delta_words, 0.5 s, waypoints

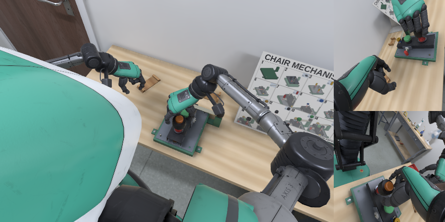R 36 713 420, 1 100 0, -98 1 -20, 41, tips 15 8 125, 15 85 126, 6 44 73, -10 40 64, -22 40 57. L -130 702 549, 1 100 0, -93 0 -36, 21, tips 15 -21 124, 15 -72 125, 6 -44 75, -10 -40 66, -21 -39 60. Base. Camera 1664, -1 84 54, 100 1 0

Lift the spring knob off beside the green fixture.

R right 1 cw 54 tipleft 1 close 1t499499500i500501500m500500500r500501502l500500502 L right 0 open 1t500500500i500500500m500500500r500499499l500500499 B500500500
